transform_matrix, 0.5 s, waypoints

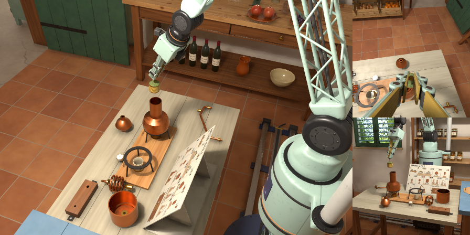R 705 -217 397, 43 -14 -89, -30 -95 0, 12. Camera 281 789 1195, 22 -68 -70, -94 -33 3
matrix: 0.849 -0.302 0.433 0.705 -0.268 -0.953 -0.139 -0.217 0.455 0.002 -0.891 0.397; gripper: 0.012

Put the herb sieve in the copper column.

matrix: 0.859 -0.287 0.424 0.694 -0.258 -0.958 -0.127 -0.201 0.442 0.000 -0.897 0.355; gripper: 0.000
